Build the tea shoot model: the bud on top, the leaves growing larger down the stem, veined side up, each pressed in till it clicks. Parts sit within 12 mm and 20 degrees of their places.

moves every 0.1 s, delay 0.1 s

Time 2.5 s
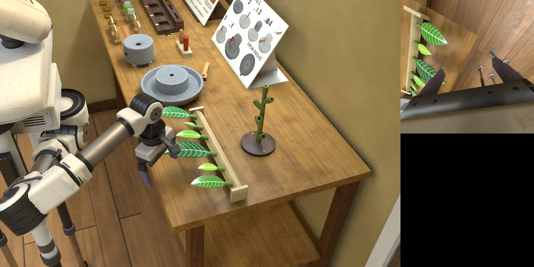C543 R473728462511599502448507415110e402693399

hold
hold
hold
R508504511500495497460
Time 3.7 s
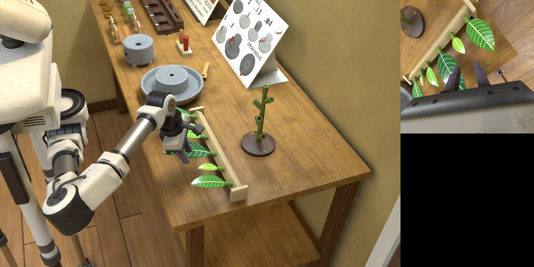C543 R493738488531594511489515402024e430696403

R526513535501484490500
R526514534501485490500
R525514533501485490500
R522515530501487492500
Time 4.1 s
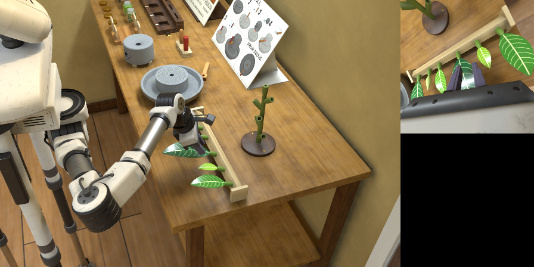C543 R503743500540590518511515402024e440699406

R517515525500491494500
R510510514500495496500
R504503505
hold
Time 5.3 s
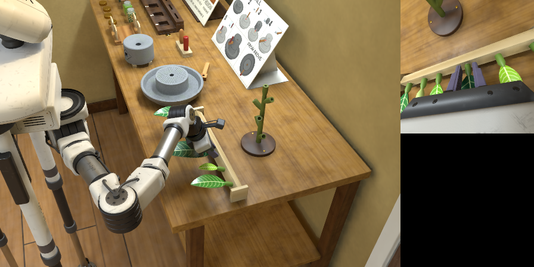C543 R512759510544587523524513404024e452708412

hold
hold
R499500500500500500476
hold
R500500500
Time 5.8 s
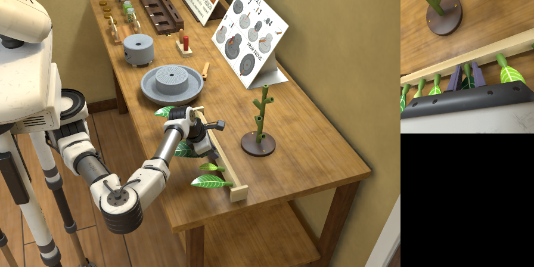C543 R512759510544587523524513404024e453709412

hold
hold
hold
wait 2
R495495498
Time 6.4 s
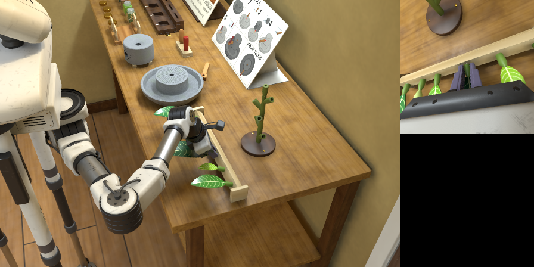C543 R512759510544587523524513404014e453709412

R489491496500499500500
R489487495500497500500
R494485496500494501500
R503483497499488501500
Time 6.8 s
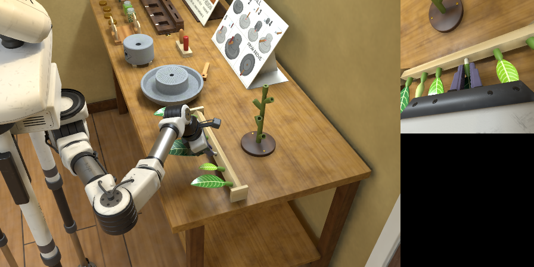C543 R508754508542587525528513405014e449707410

R511481498499484501500
R516480499499482501500
R517481499499482502500
R518483499499482502500
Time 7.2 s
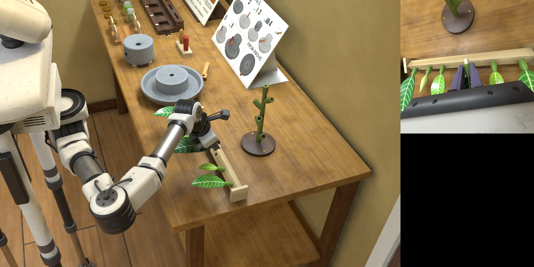C543 R514746508533589533551513415014e449705410

R519484499499482501500
R521486499499482501500
R522488499498482501500
R523491499498482501500
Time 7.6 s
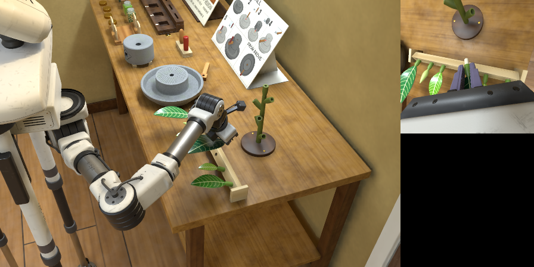C543 R523740507521590539572513431014e455706414

R524494500499482501500
R525498502499482501500
R525502503498482501500
R524504505498482501500
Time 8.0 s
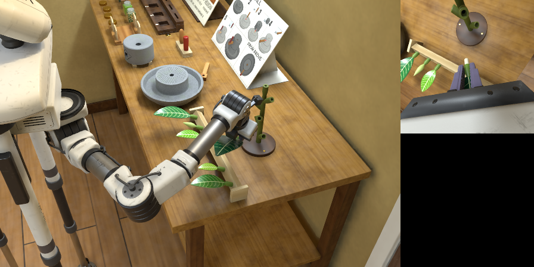C543 R532738508510591541586514450014e462708419

R523506506498482501500
R523507507498482501500
R523507507498482501500
R522507508499482502500
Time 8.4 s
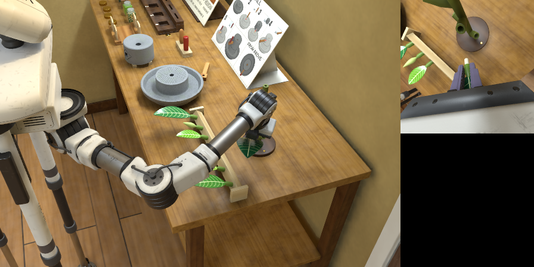C543 R542741510496592540596515475014e473709430

R522507509499482501500
R522508510498482501500
R521508511498482501500
R519509513499485501500
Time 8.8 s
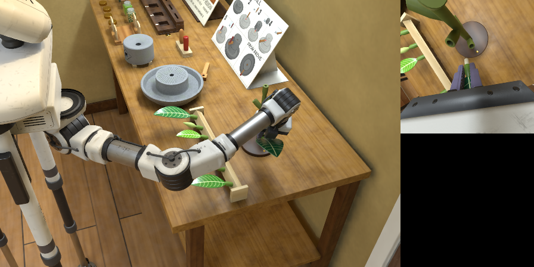C543 R551744514483592536598518501014e483709445

R517509513499489500500
R510505508
R504501503
hold
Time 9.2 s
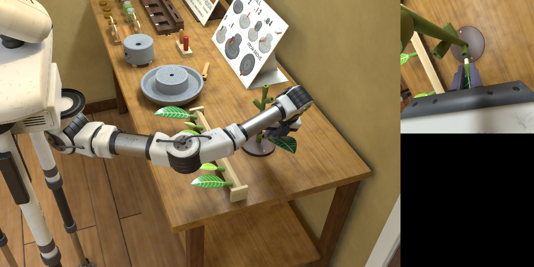C543 R556746519478592533597518514014e489709460

R500500500500500500500
hold
R498501503
R496502505499499500500
R496503507
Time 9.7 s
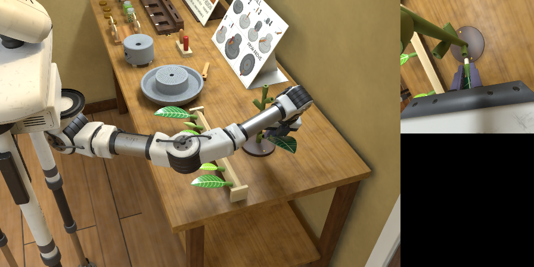C543 R556747519478592532597518514014e489709460

R497504507
R498505506
R498505505
R498505505
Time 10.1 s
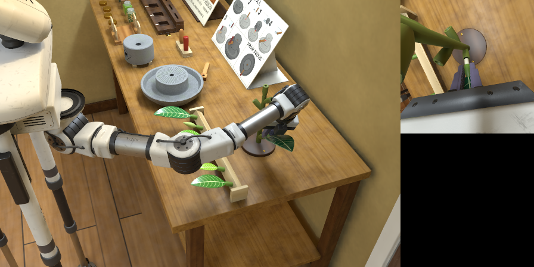C543 R555748522478592532597518515014e489710460

R498505505
hold
hold
R500500500
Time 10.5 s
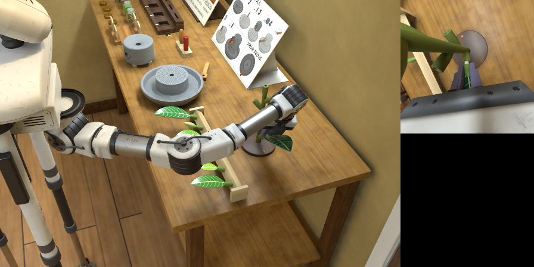C543 R554750524478592532597518515014e489711460

hold
R499501501
R498504505
R497508508
R496509510
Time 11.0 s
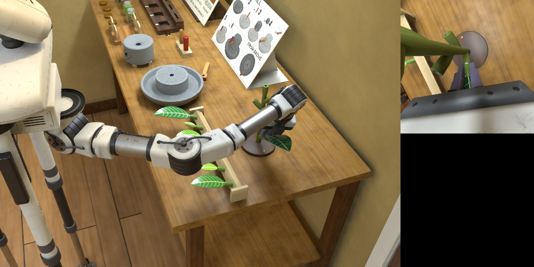C543 R554751525478592532597518515014e489711460

R496510510
R496512511
hold
R498506505
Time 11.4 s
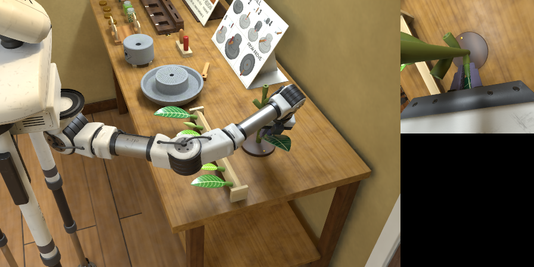C543 R554752525479593531597517514014e489711460

R500500499
R500498497
R500497497
hold
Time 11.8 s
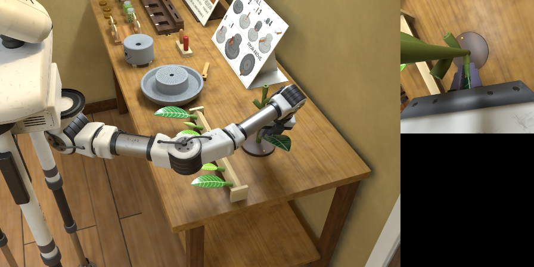C543 R554752525478592531597518515014e489711461

R500497498
hold
hold
R500497497500500500510
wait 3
R501497497
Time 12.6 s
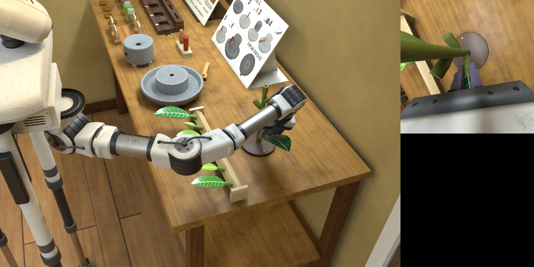C543 R554752525478592531597518515016e489711460

hold
R502494499
R504484499
R508476499500503500500
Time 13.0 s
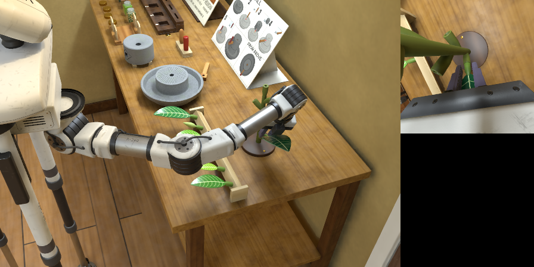C543 R554750524478592531597518515024e489711461

R514472498501508500500
R513468495502513500500
R504463494502517499500
R492463495501518499500
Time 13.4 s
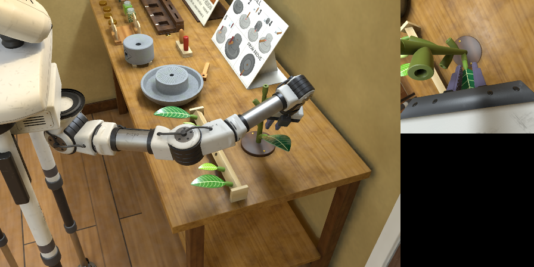C543 R559738523481592535598518505024e490704464

R479467498502519499500
R469474502502519499500
R463480504502519500500
R460485507502518500500
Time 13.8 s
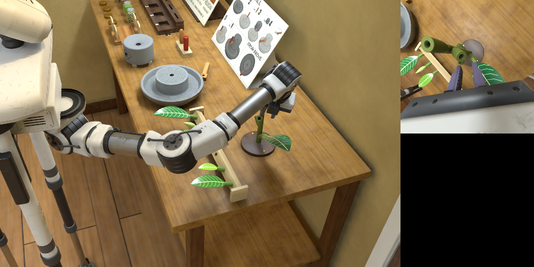C543 R549723523496591541595516474024e481698445

R460490508502518500500
R460494510503518500500
R459498513503518500500
R460503514502518500500
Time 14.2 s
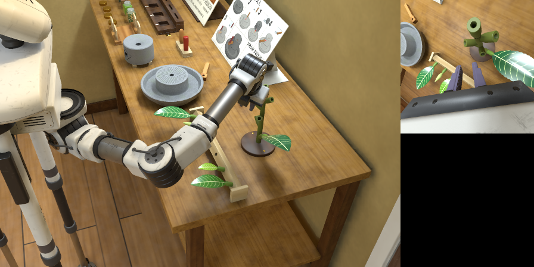C543 R535720526506590543587516453024e474696435

R461506515502519500500
R462510517502519500500
R464514518502518500500
R467517519502518500500e494487499
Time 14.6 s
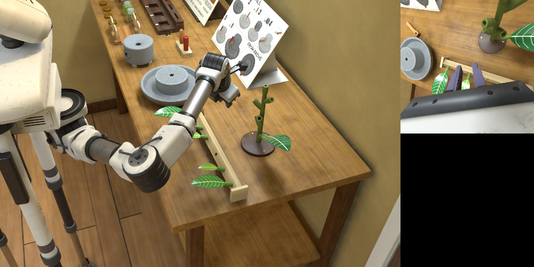C543 R518722532519589542570517431024e467690428

R470520519502519500500
R472523521502518500500e507492512
R474525521502518500500e514500516
R478529521502519500500e519502522
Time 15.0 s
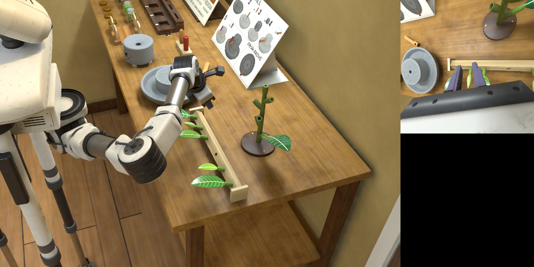C543 R503732542532587536547519414024e468685432

R482531521502519500500e525510528
R485532521502516500500e526513531
R489533519502512500500
R494525514501508500500
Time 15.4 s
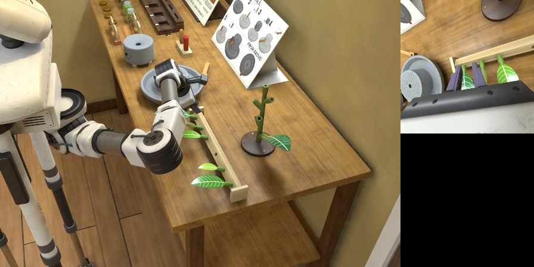C543 R497744550540586530526521406024e476688441

R497512507
hold
hold
hold
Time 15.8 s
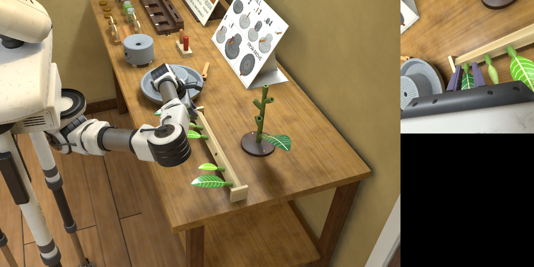C543 R495750554543586528519522404024e480689447

hold
R500507504499500499500
R501513509
R501516509
R501514505
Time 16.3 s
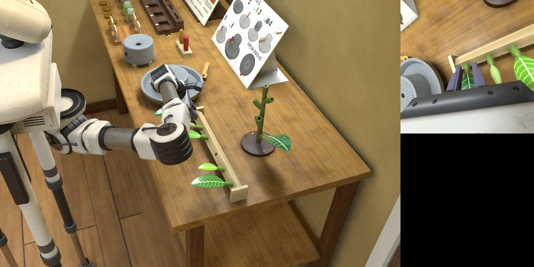C543 R495753556543586527519521404024e482690450

R501512503
R500510503
R500506502
R500502500
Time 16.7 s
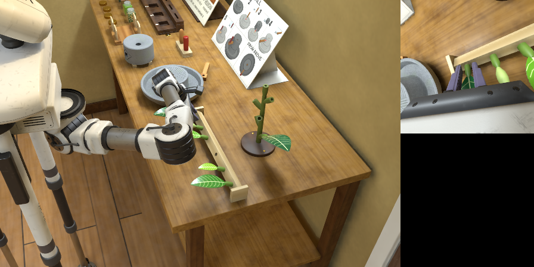C543 R496759558544586527519521404024e484693453

hold
R500500499500500500476
R500500500
hold
hold
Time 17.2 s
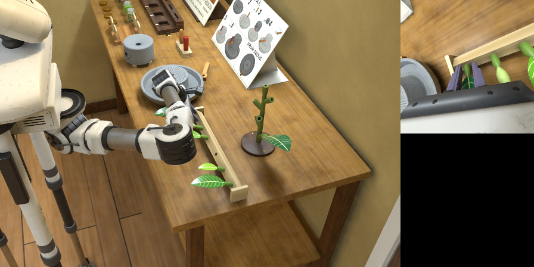C543 R496759558544586527519521404021e484693453

hold
hold
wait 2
R494496497
R489491495
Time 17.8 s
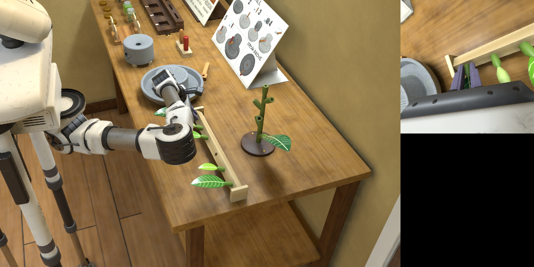C543 R496759557544586527519521404013e484693452

R490487494500503500500
R496485495500508501500
R506482495500514501500
R513481495501517501500
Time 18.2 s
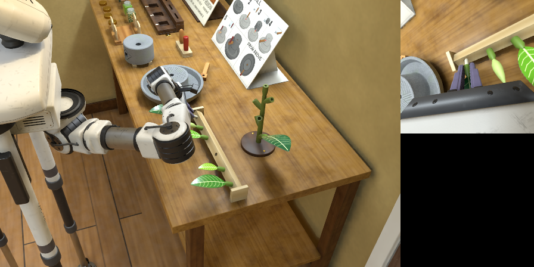C543 R493753555545586524511521403013e483689453

R517480496501519501500
R519481496501519501500
R520482497501519501500
R521483498501519501500e506505511
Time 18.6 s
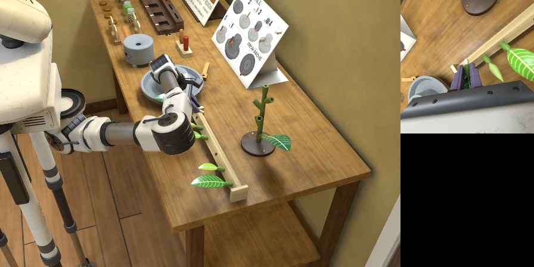C543 R500745553549586513484523404013e482685456

R521483498501519501500e507508512
R522486498501519502500
R523487499501520501500
R523489500502520501500
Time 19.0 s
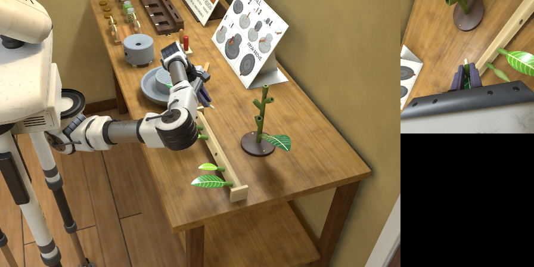C543 R509738552548588501457524413013e485685462

R524493500502519501500
R526496500501519501500
R526499499501519501500
R525500499501519501500
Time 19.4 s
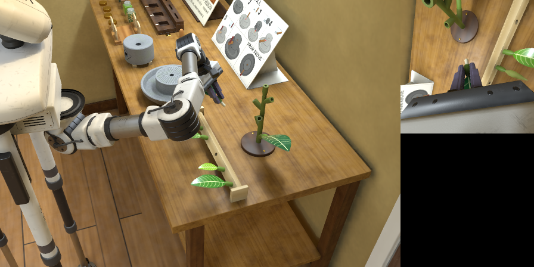C543 R518735552546588490436525427013e486685467

R525501498501519501500
R526501497502519501500
R525502496502519501500
R525501496501518501500e501498514
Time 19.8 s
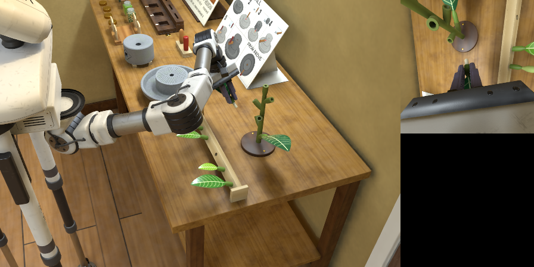C543 R530736551538590479416525452013e488686475

R525501495501519501500
R524501494501518500500
R523503492501515501500
R522504491501512500500
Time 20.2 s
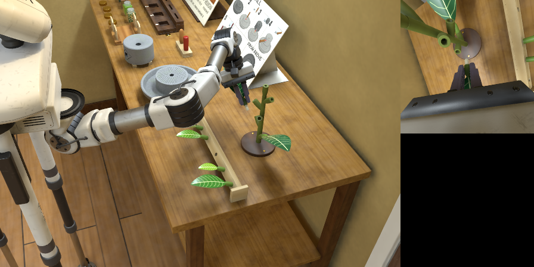C543 R540736549530591471406524477013e489687482

R514503494501507500500
hold
hold
hold
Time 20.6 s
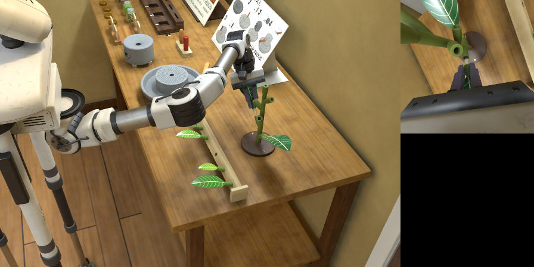C543 R545737547527591470404524485013e489688483

R501501498501500499500
R502503496
R502504495
R502504496
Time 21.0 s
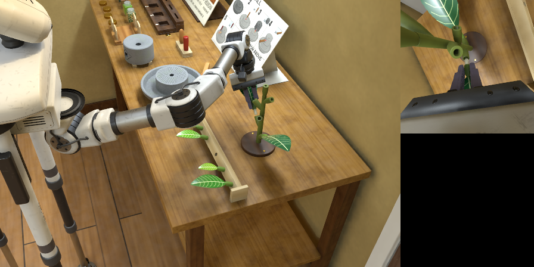C543 R546738546528591470404525486013e489688481

R502504496
R502504495
R501503497
hold
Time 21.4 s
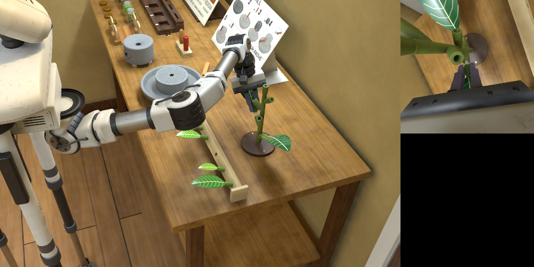C543 R547740544528591471404525485013e489689480

hold
R502504495
R503508491
R504510490
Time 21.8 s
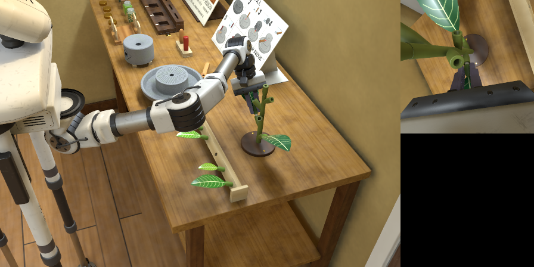C543 R547741542528591471404525485013e489690478

R503509490
R504511490500501501500
R504511490
R501505495
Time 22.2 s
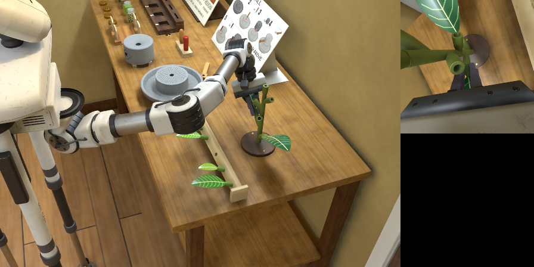C543 R548741542529592473404525485013e489690477

R499500501
R498498502
R498497502
R499496502
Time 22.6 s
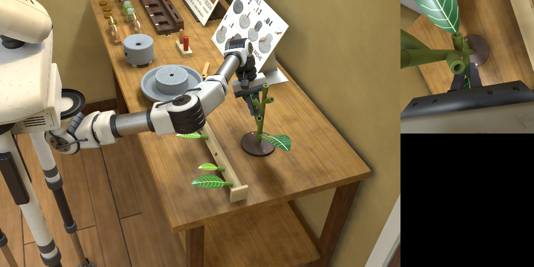C543 R548741542528592472404525486013e489690478

hold
hold
R498496502500500499511
hold
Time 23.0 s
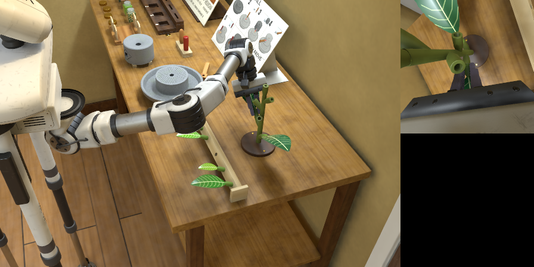C543 R548741542528592471404525486013e489690478

hold
hold
R499495500
R497485499
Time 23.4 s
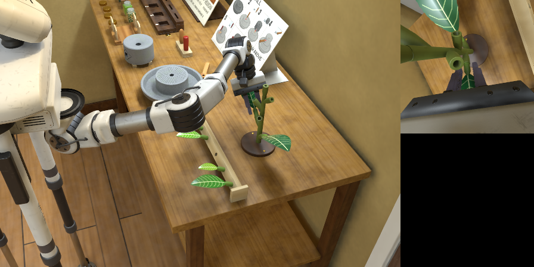C543 R547740543528592471404525486024e489689478

R493478499498497501500
R489478501497492501500
R486482503495488502500
R482485503494485503500
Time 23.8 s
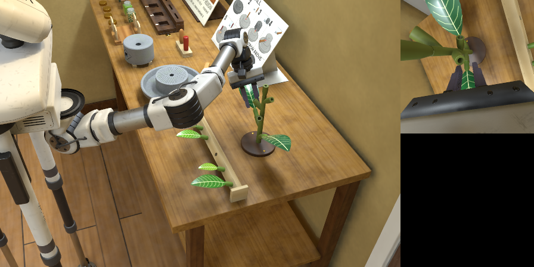C543 R543732543530591471405524478024e488685478

R478487502493483503496
R477488498493482502500
R477490493494482503500
R479492488494483503500
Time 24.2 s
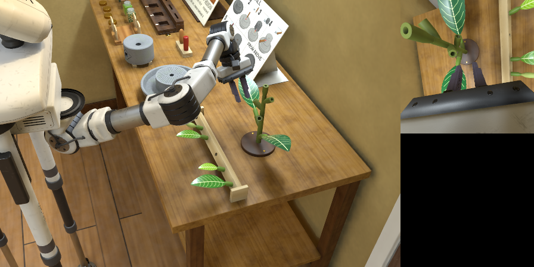C543 R533726543534589470415516449020e485679473

R482495483493483503500
R485497479493483503500
R487499476493483503500
R490501475494483503500
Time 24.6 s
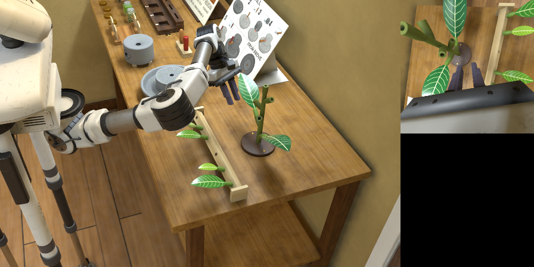C543 R526724534539587470431506428020e481676463

R492502475494483503500
R494503475493483503500
R495503474493483503500
R496504474494483503500
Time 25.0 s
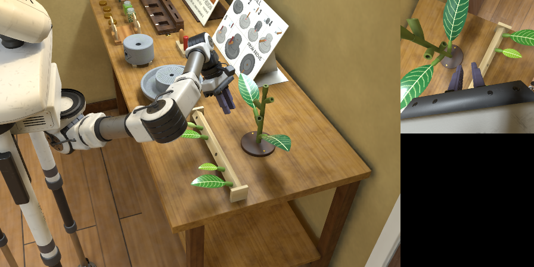C543 R523725523543586472451496413020e476675451

R497504474494483503500e488507471
R498505474493482503500
R498506475493482502500
R498506475493483502500
